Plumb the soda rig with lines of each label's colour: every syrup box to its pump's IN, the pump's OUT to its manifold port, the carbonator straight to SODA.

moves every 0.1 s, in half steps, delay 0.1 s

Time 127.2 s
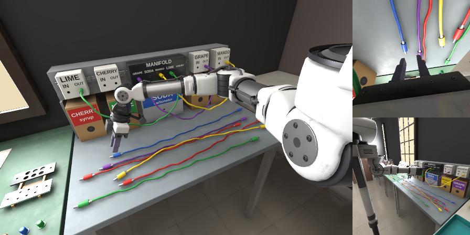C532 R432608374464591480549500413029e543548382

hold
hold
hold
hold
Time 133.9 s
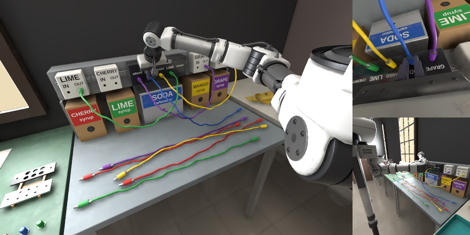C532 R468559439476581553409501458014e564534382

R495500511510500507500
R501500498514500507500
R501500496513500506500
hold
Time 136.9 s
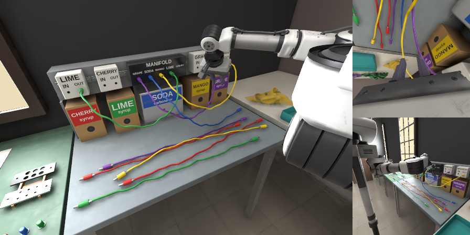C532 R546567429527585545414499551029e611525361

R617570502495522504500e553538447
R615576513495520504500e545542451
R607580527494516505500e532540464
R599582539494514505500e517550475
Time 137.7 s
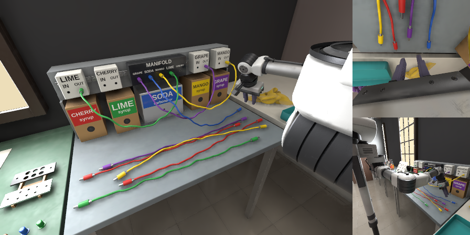C532 R592599439531591529431500573029e624544347

R493538609e428512577
R467516606
R466500571
R482496529
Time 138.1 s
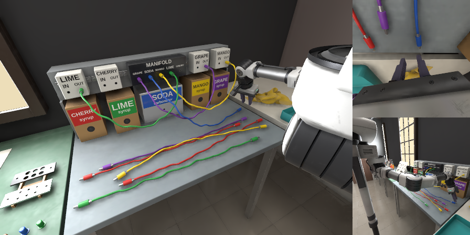C532 R594608458530592527432500574029e611547360

hold
R496496502
hold
hold
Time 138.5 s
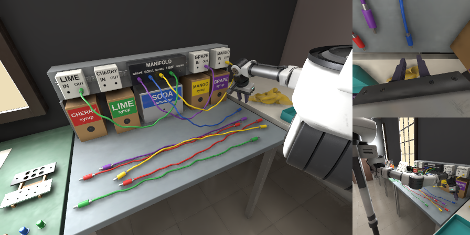C532 R592608462530591528432500574029e608547363

hold
hold
hold
hold
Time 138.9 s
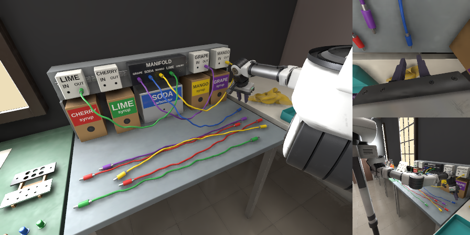C532 R592608462530591528432500573029e608547363

R488522492513502485500
R479542485526504469500
R474554482529504469500
R482548488523502477500e496520499
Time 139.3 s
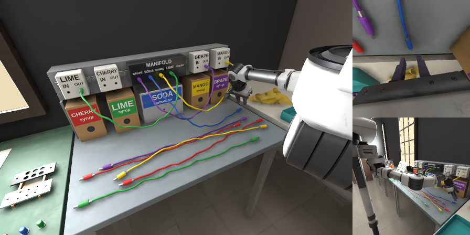C532 R590612461539585535433501574029e609550362

R490544493e492518502
R497536498503500495471
R498522499
hold
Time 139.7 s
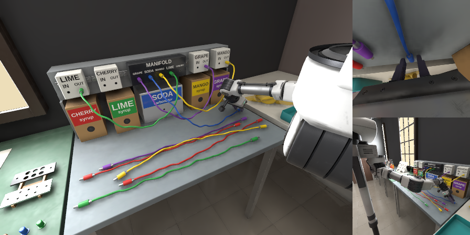C532 R587620459548577542434500575029e608554362

R500506500500500500500
hold
hold
hold
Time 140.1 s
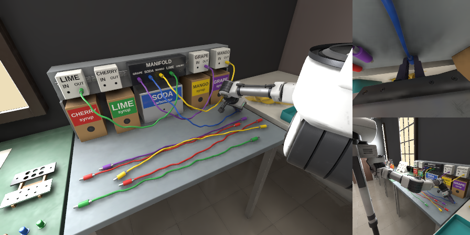C532 R587621459548576543434500575014e607554362

hold
R509470487
R516438470
R531436434e562466452
R542468400500498500500e580472426
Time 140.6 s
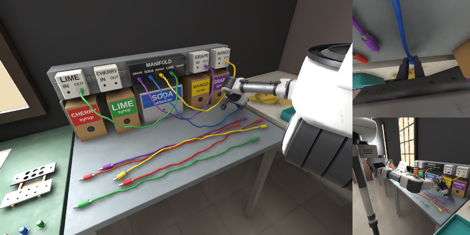C532 R589614455548576543434500575014e611552360

R538492381500494500500e584482409
R517500379497488501500e571488410
R461504398497474501500e543496437
R407506424498460499500e520496470
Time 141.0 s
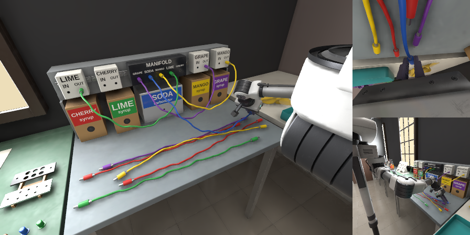C532 R594611432545577546429500570014e626548344

R370510443498450499500e499502502
R361508451500448500500e489502517
R358508456499448502500e482504526
R357508458499450502500e475504536
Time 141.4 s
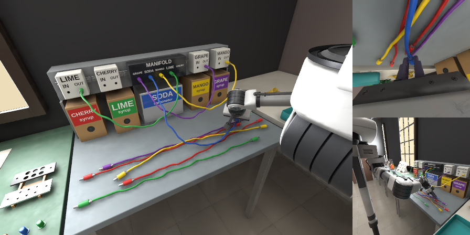C532 R568613421528576558410500543014e628548341

R357510461500450500500e468506543
R357508461500448500500e460508548
R356508462500448500500e455508552
R355508461499450502500e446506558
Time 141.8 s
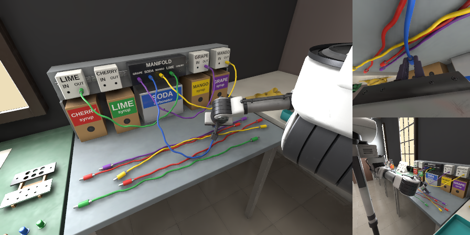C532 R540615413506576564400500509014e621549350

R355508464499450502500e438506559
R356508470499450502500e432510557
R360506492500454500500e426506559
R368506516500462500500e419502558
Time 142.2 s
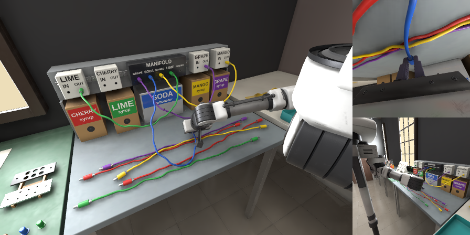C532 R510616406483577562403500474014e609551362

R388504557500474500500e418496553
R410500589499484502500e424490545
R435490606e435486535
R452482603e445486528
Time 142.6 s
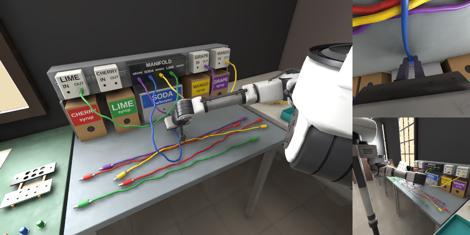C532 R489617419473577558409500458014e592550373

R467472584e456482521
R478466560e471480514
R489472534e484480509
Re496492502
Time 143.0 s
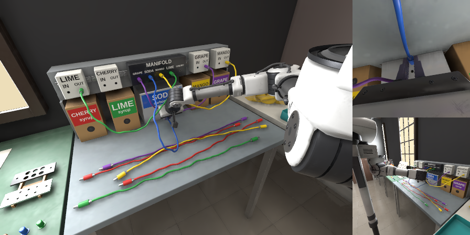C532 R482611434473577558409500458014e583547377

hold
hold
hold
hold
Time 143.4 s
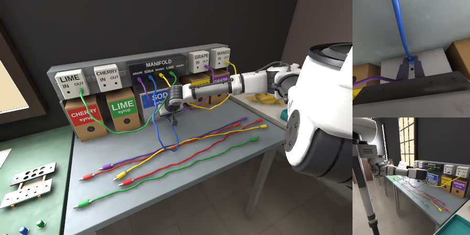C532 R482611434473576559409500458014e582546377

hold
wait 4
R501490516
R504480529
R499482533498500499500
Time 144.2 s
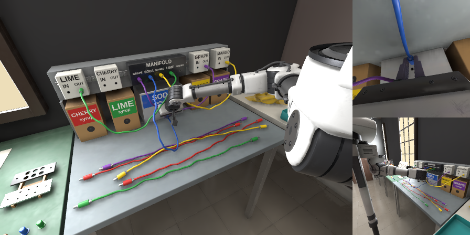C532 R482610435473576559409500458014e582546377

R494492527
R489500524
R490500522
R493500514
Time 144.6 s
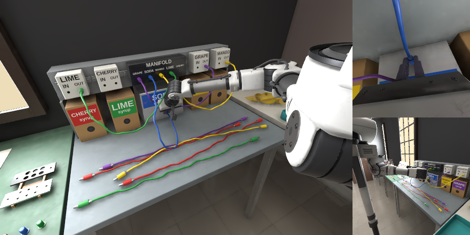C532 R481608441473577558409500458014e580544378

Re493496503
hold
hold
hold
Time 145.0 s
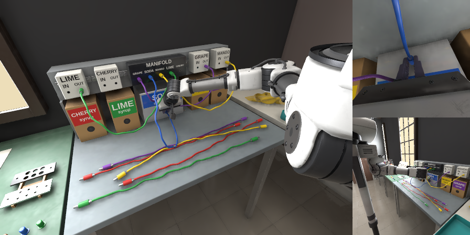C532 R481608443473577558409500458014e579544379

R494500513
R491502520
R489504527
R486506531
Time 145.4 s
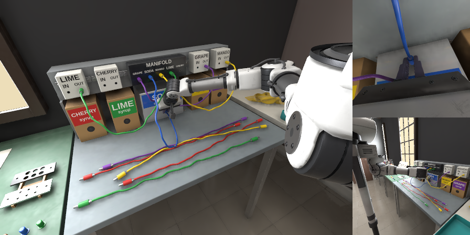C532 R480608443474578557409500459014e578544379

R487504530500500500500
R488500525497500498500
R489500524497500498500e478490507
Re485494504
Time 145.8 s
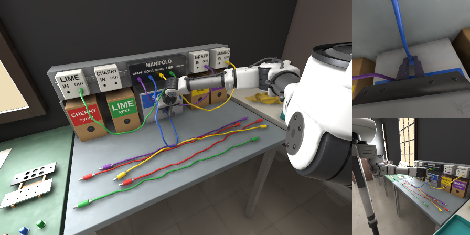C532 R480608444476580555409501458014e575543380

hold
hold
hold
R495500511510500507500
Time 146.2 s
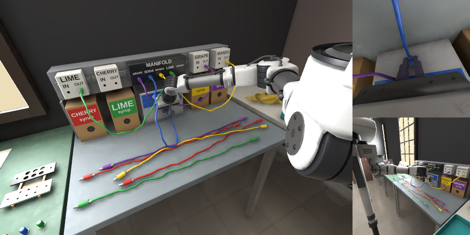C532 R480608444476581553409501458014e575542380

R498500499513500509500
R499498497512500508500
R499498497
hold
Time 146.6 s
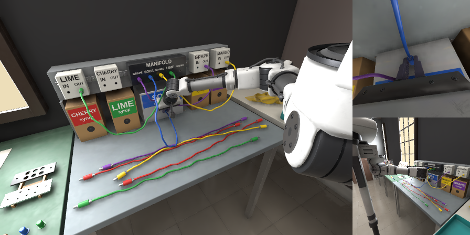C532 R480608444474578557409500458014e577544379

hold
hold
hold
R499498497503500502514
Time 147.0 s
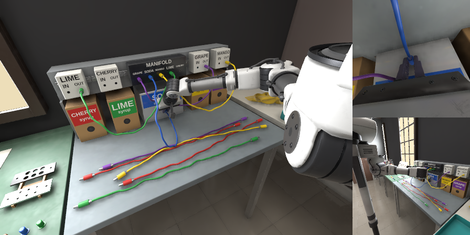C532 R480608444473577558409500458014e577544379

hold
R499498497502500501500
hold
hold
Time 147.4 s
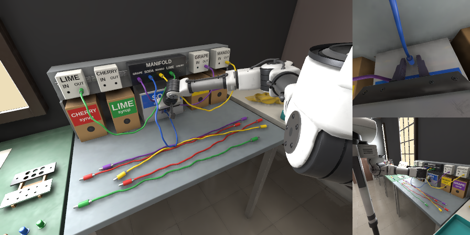C532 R480608444473577558409500458028e578544379

hold
hold
hold
hold
R515482474e523484494
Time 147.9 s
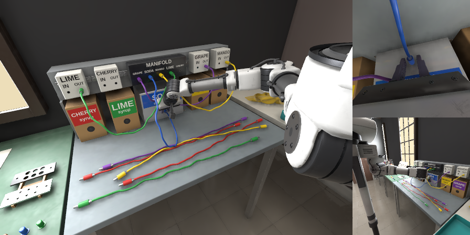C532 R480608444473577558409500458028e578544379

R532466449e545474487
R552462438e566474477
R563472444e567478473
R573482450e574480466
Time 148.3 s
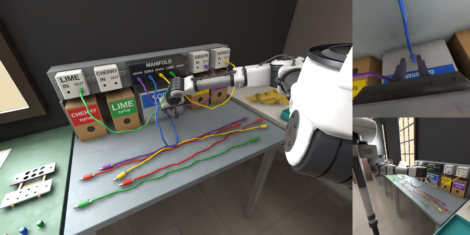C532 R486603436473576559409500458028e586540377

R578488449e576484460
R581490442e582486452
R582492430e584488444
R577496415498504499500e576494443
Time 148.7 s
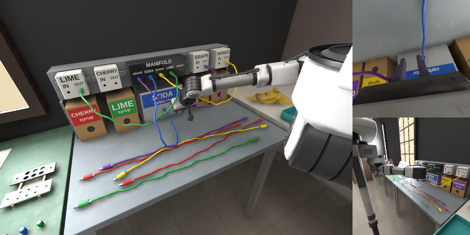C532 R501600425473576559409500458028e601537369

R577502405498510499500e573498439
R585504408497520498500e566502439
R598506424494530498500e560498437
R611510469491548499500e545504448
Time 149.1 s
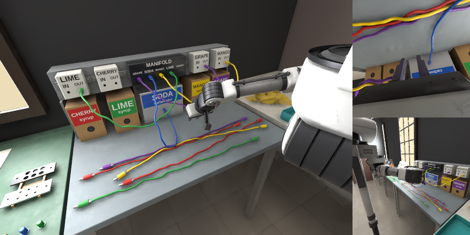C532 R517600408477577560407500464028e617536357

R624512514489564498500e529502464
R627516541487574498500e517510478
R625516547486574500500e510508485
R621514546486574503500e509516487
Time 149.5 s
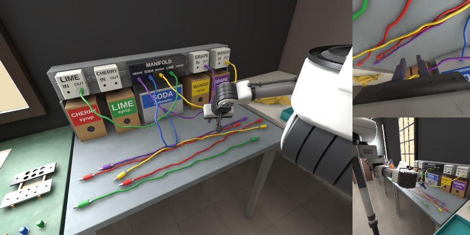C532 R540602407501581558400500503028e624537348

R619512545488574504500e507512490
R619514545488574504500e505516493
R618514547489574505500e502516497
R613514551490574508500e494522505
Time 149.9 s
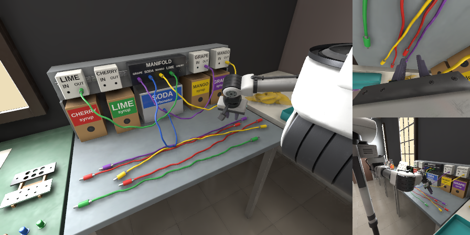C532 R562604415523586545411499546028e626540346

R603510558492572509500e487518515
R571510573494558508500e470516537
R538508582497542505500e458508551
R513504559499524502500e466504540
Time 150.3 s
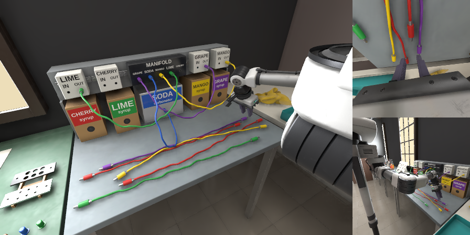C532 R585607428536591521449500586028e623544349

hold
hold
hold
hold
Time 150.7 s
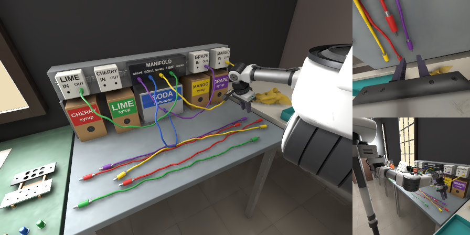C532 R587608435537591517459500591028e618544354

hold
hold
R496522502508500481500
R492544502518498464500
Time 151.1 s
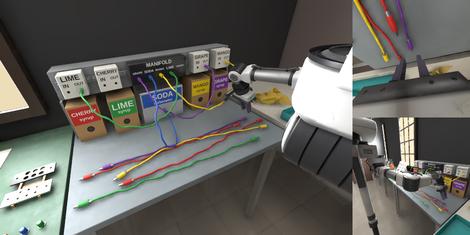C532 R587608435538591517458500591028e619544354

R488554499519498462500
R493548500515498471500
R497540501507500486500e479516517
R500536500502500494472
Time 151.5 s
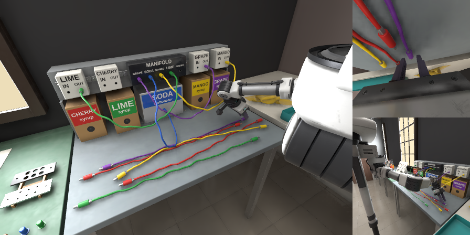C532 R585618435557577527457500590028e614548358

R500522500
hold
hold
hold
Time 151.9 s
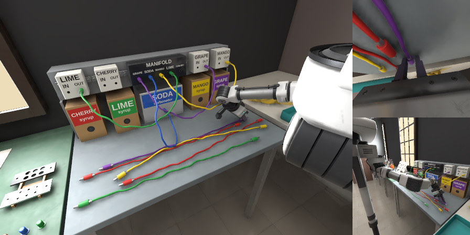C532 R585621435558576528457500590015e612550359

hold
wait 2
R505468489
R512438475e528464480
R528436444500498500500e553456454
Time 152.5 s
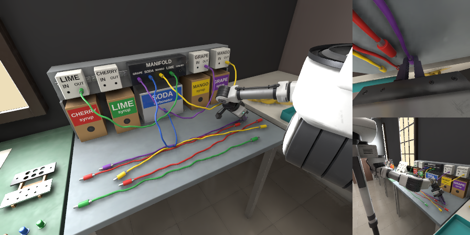C532 R585620435558577527457500590014e613549359

R539466418500494500500e564468435
R535488432500478500500
R519494469500458500500
R498498513498442499500e533472455
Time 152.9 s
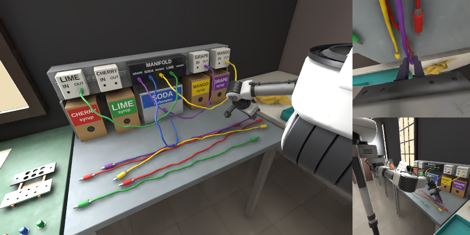C532 R592611422556577532451500587014e624542348

R483498539498434499500e521470469
R476496554499430502500e518466474
R473496557501428503500e518472474
R473498557499426502500e514474476
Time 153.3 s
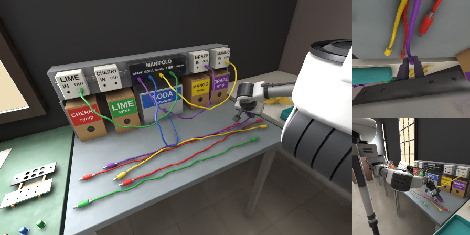C532 R589610428538577552419501559014e630536340

R472494556500426500500e510468482
R473498554500428500500e502468494
R471496553499428502500e493458507
R470496555499432502500e479450527
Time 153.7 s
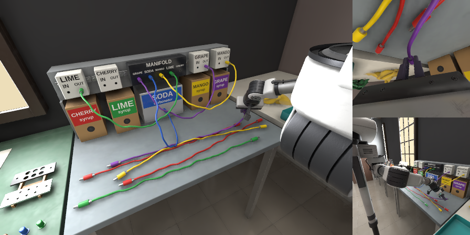C532 R584610439508577564401501512014e631530337

R467496555499438502500e464440546
R461496571499448502500e448452566
R456494593502458501500e444496575
R454498599502472501500e450538570
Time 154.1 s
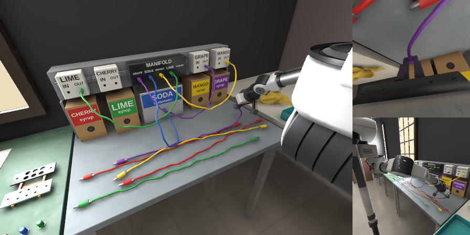C532 R577609450481577560405500470014e625520345

R459506588500486500500e455552559
R469510573e457550553
R476510564e460540541
R485508543e471528529
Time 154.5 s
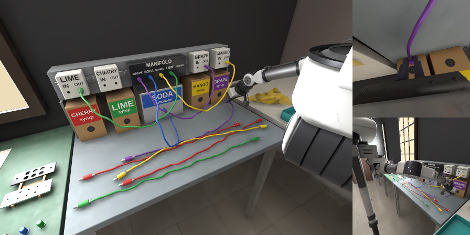C532 R569609469473577558409500458014e615528358

R494506520e485516514
Re497500501
hold
hold
